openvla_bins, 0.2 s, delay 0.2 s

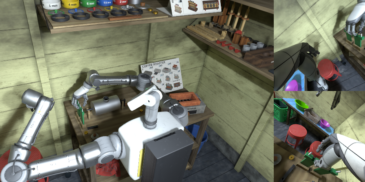R -390 103 1540, -6 81 58, -87 24 -43, 27, tips 15 29 134, 24 73 135, 6 73 135, -11 73 132. L -559 139 1267, -6 82 58, 49 53 -69, 104, tips 9 10 133, 25 -112 135, 7 -113 135, -11 -113 131. Base. Camera 1202, 7 -81 -58

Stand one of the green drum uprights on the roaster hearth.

127 143 138 128 128 128 67 128 128 128 128 128 128 128 128 128 128 128 128 128 128 128 128 128 128 255 128 128 128 128 128 128 128 128 128 128 128 128 128 128 128
